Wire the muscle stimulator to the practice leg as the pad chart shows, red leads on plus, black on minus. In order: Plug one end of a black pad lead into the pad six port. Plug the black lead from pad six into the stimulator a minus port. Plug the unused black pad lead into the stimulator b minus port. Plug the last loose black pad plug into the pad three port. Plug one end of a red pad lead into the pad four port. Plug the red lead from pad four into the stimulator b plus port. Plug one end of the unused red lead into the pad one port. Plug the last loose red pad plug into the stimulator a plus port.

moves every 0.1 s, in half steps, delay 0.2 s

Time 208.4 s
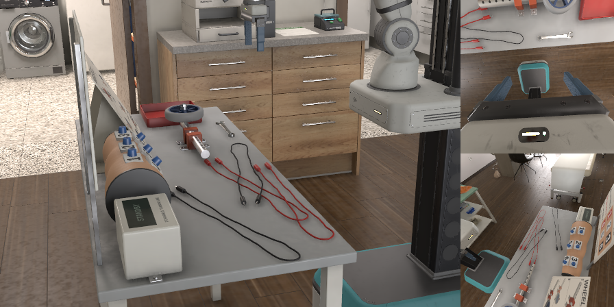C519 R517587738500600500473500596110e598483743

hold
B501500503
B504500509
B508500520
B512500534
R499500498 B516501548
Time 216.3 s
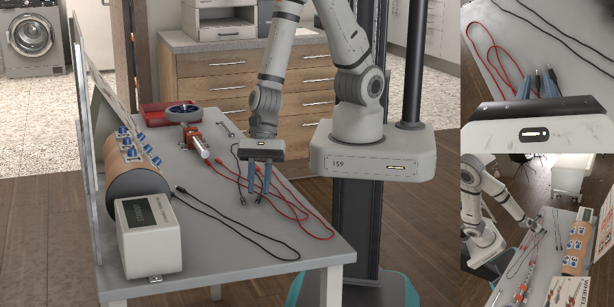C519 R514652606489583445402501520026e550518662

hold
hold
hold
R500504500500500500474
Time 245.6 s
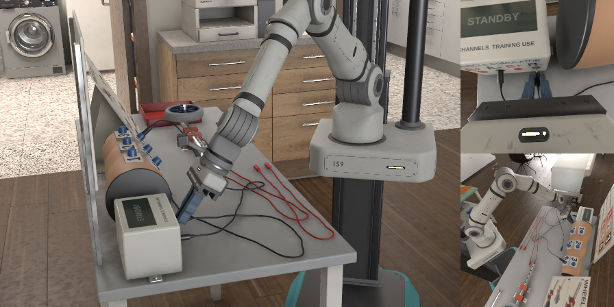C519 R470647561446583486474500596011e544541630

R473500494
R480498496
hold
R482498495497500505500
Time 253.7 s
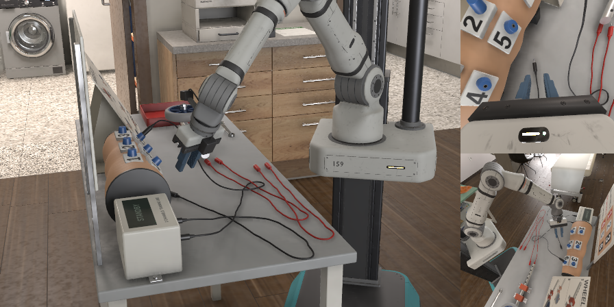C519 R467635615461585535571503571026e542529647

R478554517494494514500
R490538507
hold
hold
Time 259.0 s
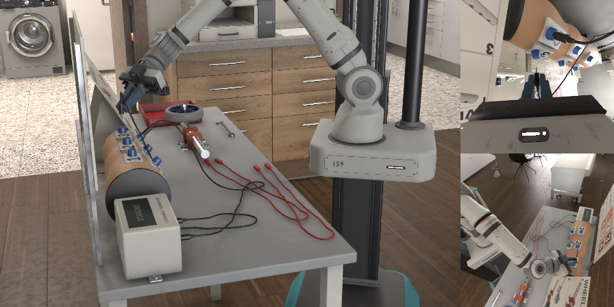C519 R428608647456553428586503450011e530523691

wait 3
R502508499
R502516499502500501500
R502518499
R500514500
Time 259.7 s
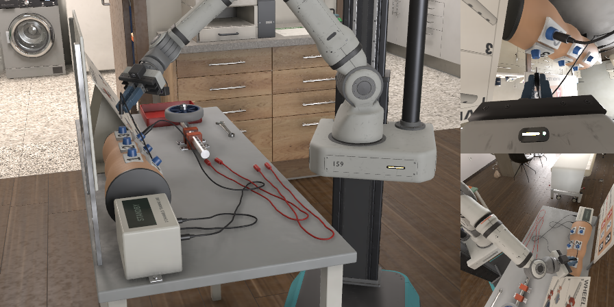C519 R428609647456553428586503450011e530523691

R500514500
R500518500
R500522500
R498526501
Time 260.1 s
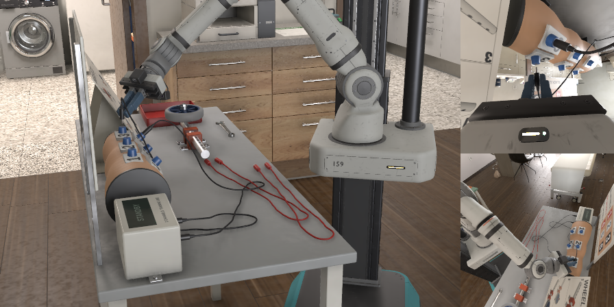C519 R429612647456554428586504450011e529524691

R498532501
R500534500
R500530500
hold
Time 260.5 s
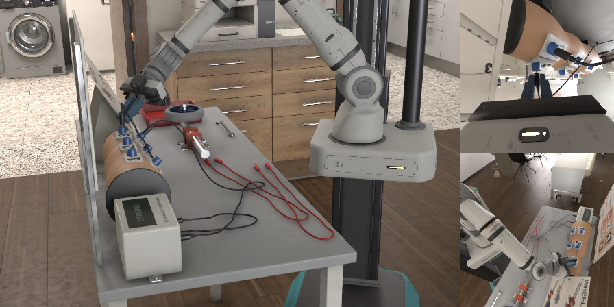C519 R428616647456553427587504450011e526526691

hold
R500508500
R502498499
R502496499
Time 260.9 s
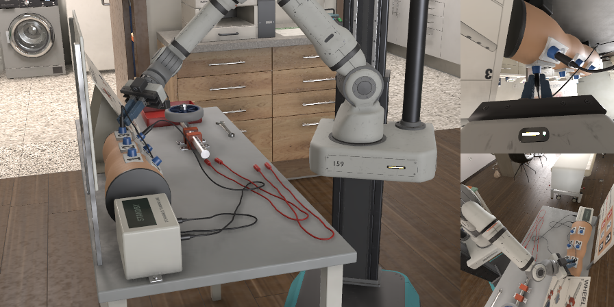C519 R428617647455552427586504450011e526527691

hold
hold
R502496499498500501513
hold
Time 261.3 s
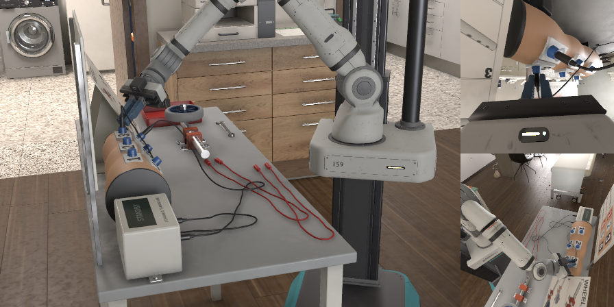C519 R428617647456554428586504450011e526526691

hold
hold
R504494507502500499500
R513486517
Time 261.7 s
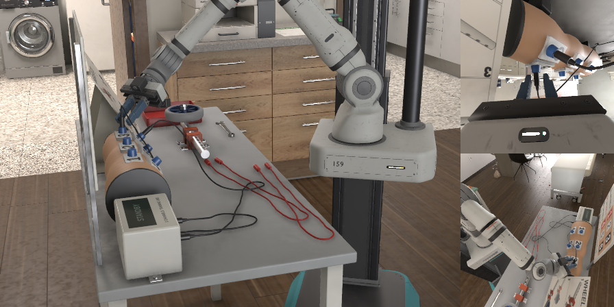C519 R429617646456554428586504450024e527526691

R531472526508496500500
R548462527518492497500
R570454523532488494500
R587450517542486493500
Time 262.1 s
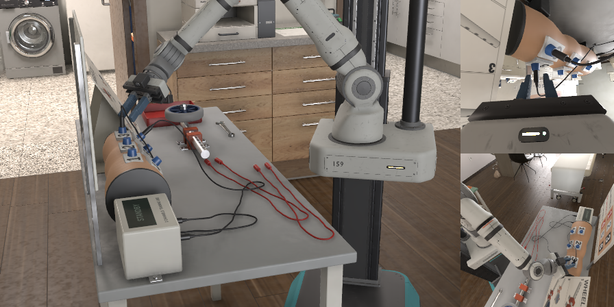C519 R431614649456555429587504450024e530523692

R598462514552482492500
R604484510558480491500
R604514510560480490500
R606544512560480490500
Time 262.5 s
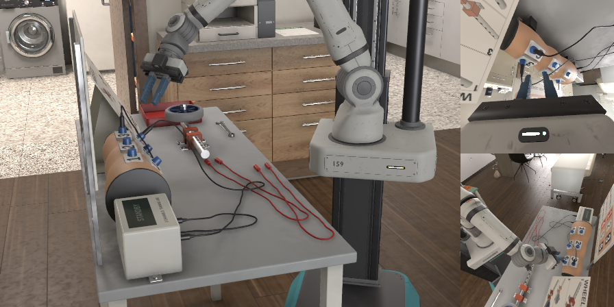C519 R448605653465574442591513461024e547513691

R607564513560478492500
R604576512560478492500
R604580512560478490500
R604580512560480490500
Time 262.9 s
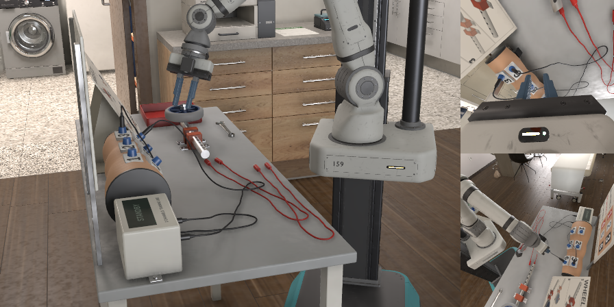C519 R469612655477593472596519482024e561509687

R603576515560480490500
R603574515560478492500
R598572514558480491500
R595570511556480491500
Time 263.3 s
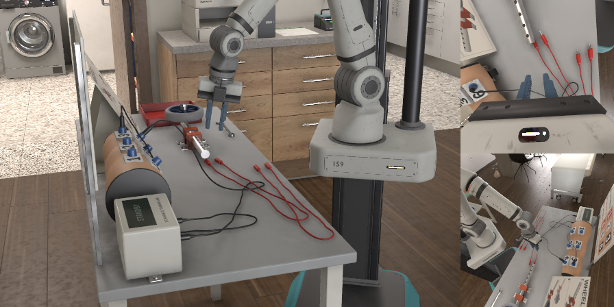C519 R489627658484598509599516503024e563508681

R583560510550482493500
R569548508543486495500
R548532506528490496500
R524516503
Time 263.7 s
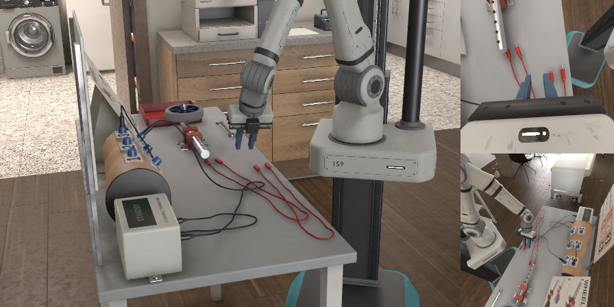C519 R508641660485589544597505522024e559512668

hold
hold
hold
hold
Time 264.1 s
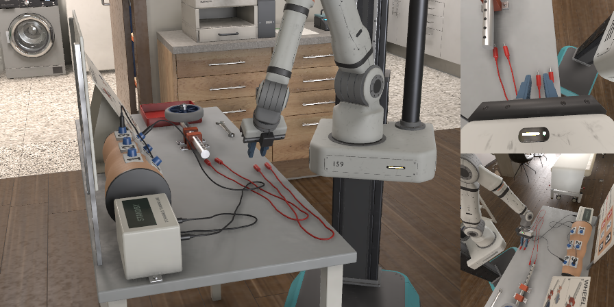C519 R515645661485583554596500527024e557515661

hold
R500514500
R502528499
R502544501
R502548501500502500500
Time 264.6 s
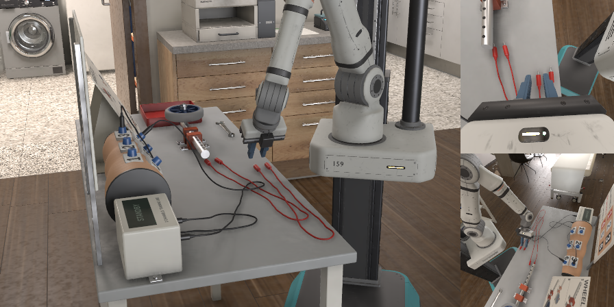C519 R515647661485583554596500527024e556516661

R502538501
R500522500
hold
hold
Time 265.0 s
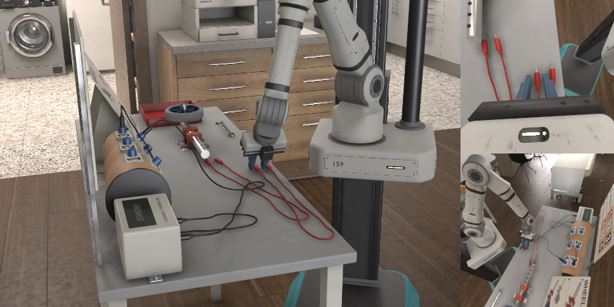C519 R515655661486583554597500526024e551520655

R500502500500500500476
hold
hold
hold
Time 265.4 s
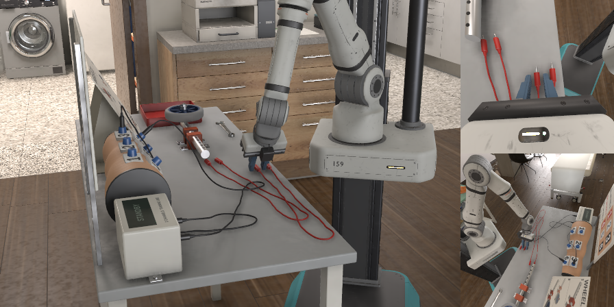C519 R515655661486583554597500526024e550521655

hold
hold
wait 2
R497486497500496500500
R491468492499492498500
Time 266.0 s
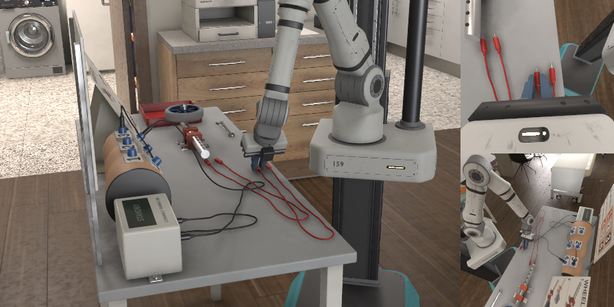C519 R515655661486583554597500526011e550521655

R481448479496484493500
R471440465494476487500
R455434447491464484500
R444434433490454480500
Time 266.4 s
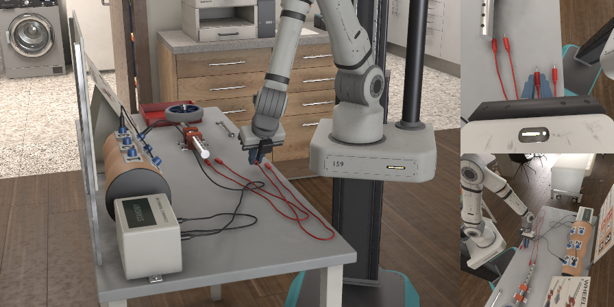C519 R512646657484585550593496536011e555516660

R439432424487448477500
R436434421486446475500
R436436419486444475500
R436440419486444475500
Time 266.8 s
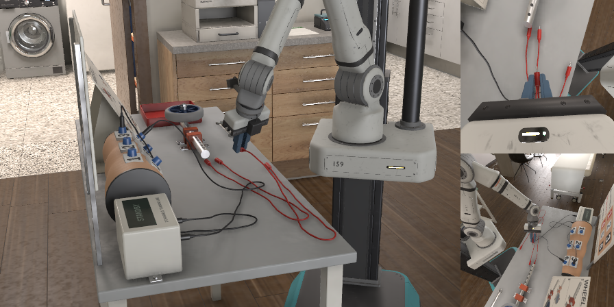C519 R500633642483591537575488565011e559513665

R437446419486444475500
R438450421486444475500
R438456421486442475500
R438462421484442476500
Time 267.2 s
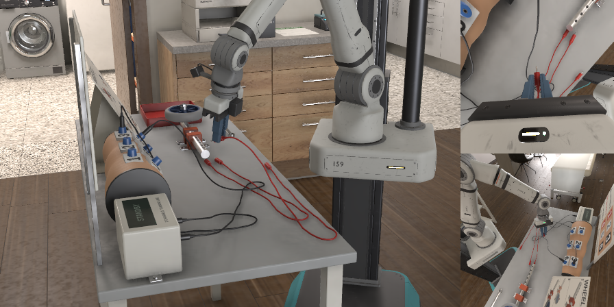C519 R489623628487596523547485587011e556514665

R438464421484444476500
R441466422486444475500
R445474429487448477500
R452484437488454481500
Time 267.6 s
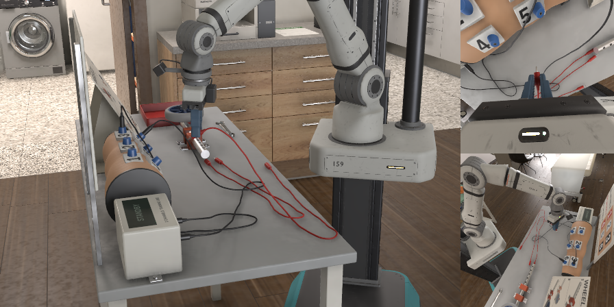C519 R476615612498599510508490599011e547520660

R463500453491466486500
R473514466493476490500
R484526482496488495500
R491526492
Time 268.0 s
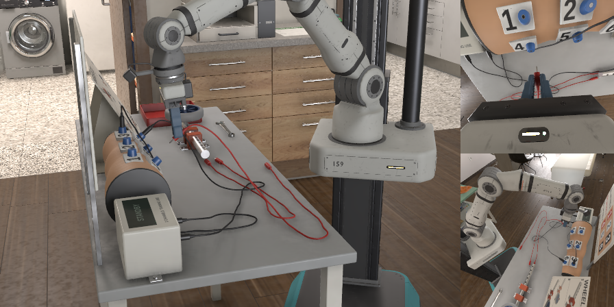C519 R467613601509600504478498598011e535530653

R497518497
hold
hold
R501500502
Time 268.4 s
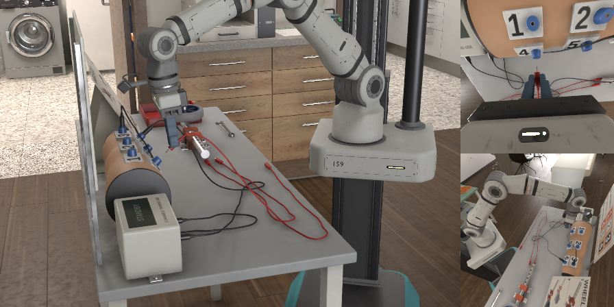C519 R465617599510599503475500597011e532534650

hold
R496502501
R490506501498498499500
R487510500
R487510500499498498500
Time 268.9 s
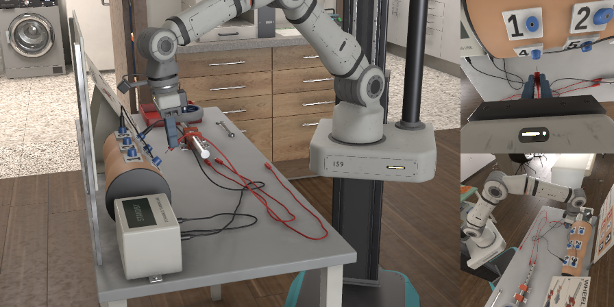C519 R465617599510599503475500597011e532534650

R489508497
R489508497
R486512496
R482516495
